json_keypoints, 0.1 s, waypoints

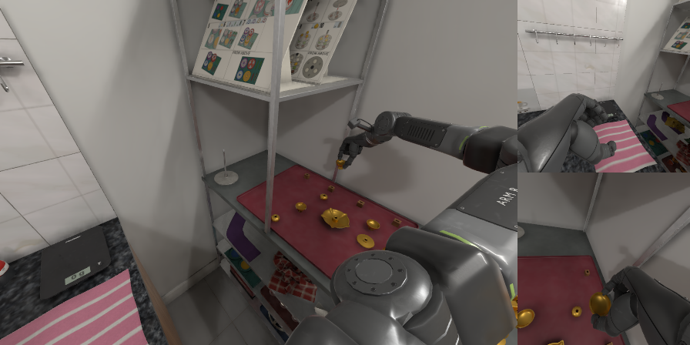R 255 -754 213, 16 14 -98, 70 -72 1, 24, tips 15 19 124, 15 71 126, 7 45 62, -10 42 56, -22 42 51. L 301 318 365, 8 -70 -71, -98 10 -20, 40, tips 15 -20 124, 21 -74 125, 4 -74 125, -12 -75 122, -27 -77 109. Base. Head -47 33. Camera 59 -66 584, 56 -61 -56, -73 -68 1
{"right": {"points": [235.6, -771.5, 330.3, 239.2, -738.7, 212.8, 269.9, -770.2, 213.2], "thumb": [14.9, 19.0, 124.3], "index": [14.7, 70.9, 125.6], "middle": [6.7, 45.2, 62.3], "ring": [-10.4, 42.4, 56.1], "little": [-22.0, 41.8, 50.7]}, "left": {"points": [291.6, 401.0, 451.2, 271.7, 320.4, 359.6, 329.7, 314.6, 371.4], "thumb": [15.2, -19.7, 124.0], "index": [21.0, -74.3, 125.1], "middle": [4.1, -74.2, 125.0], "ring": [-12.4, -74.9, 121.6], "little": [-27.5, -76.7, 108.9]}, "base": [0.0, 0.0, 0.000], "head": [-0.819, 0.577]}

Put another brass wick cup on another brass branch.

{"right": {"points": [209.5, -759.2, 360.1, 215.5, -730.6, 242.8, 238.0, -748.3, 243.2], "thumb": [15.6, 30.6, 122.4], "index": [16.2, 60.0, 123.1], "middle": [6.7, 44.4, 62.8], "ring": [-10.4, 43.4, 56.1], "little": [-21.4, 41.4, 50.9]}, "left": {"points": [291.6, 400.4, 451.3, 271.6, 319.7, 359.7, 329.8, 314.0, 371.5], "thumb": [15.3, -19.5, 124.1], "index": [21.0, -74.4, 125.1], "middle": [4.1, -73.4, 125.2], "ring": [-12.4, -74.6, 121.6], "little": [-27.4, -77.3, 108.9]}, "base": [0.0, -0.1, 0.001], "head": [-0.812, 0.578]}
